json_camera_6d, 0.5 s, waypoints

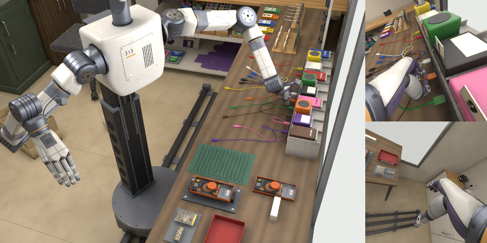R -362 145 1176, 7 75 66, 67 46 -58, 96, tips 15 -12 123, 21 106 124, 4 106 125, -13 107 122, -28 104 102. L 529 -96 1890, 39 75 54, -28 65 -70, 0, tips 16 -38 105, 19 -53 108, 7 -46 62, -10 -43 56, -22 -42 51. Base. Camera 1237, -6 -75 -66
{"right": {"position": [-0.362, 0.145, 1.176], "rotation": [0.739, -0.483, 0.470, 0.671, 0.457, -0.584], "gripper": 0.096, "thumb": [0.015, -0.012, 0.123], "index": [0.021, 0.106, 0.124], "middle": [0.004, 0.106, 0.125], "ring": [-0.013, 0.107, 0.122], "little": [-0.028, 0.104, 0.102]}, "left": {"position": [0.529, -0.096, 1.890], "rotation": [0.878, -0.126, -0.462, -0.276, 0.654, -0.704], "gripper": 0.000, "thumb": [0.016, -0.038, 0.105], "index": [0.019, -0.053, 0.108], "middle": [0.007, -0.046, 0.062], "ring": [-0.010, -0.043, 0.056], "little": [-0.022, -0.042, 0.051]}, "base": [0.000, 0.000, 0.000]}

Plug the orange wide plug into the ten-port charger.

{"right": {"position": [-0.360, 0.146, 1.175], "rotation": [0.739, -0.482, 0.471, 0.671, 0.459, -0.582], "gripper": 0.096, "thumb": [0.015, -0.012, 0.123], "index": [0.021, 0.106, 0.124], "middle": [0.004, 0.106, 0.125], "ring": [-0.013, 0.107, 0.122], "little": [-0.028, 0.104, 0.102]}, "left": {"position": [0.528, -0.096, 1.887], "rotation": [0.876, -0.124, -0.465, -0.282, 0.651, -0.705], "gripper": 0.013, "thumb": [0.017, -0.027, 0.106], "index": [0.018, -0.068, 0.108], "middle": [0.007, -0.044, 0.074], "ring": [-0.010, -0.041, 0.063], "little": [-0.021, -0.040, 0.059]}, "base": [0.000, 0.000, -0.001]}
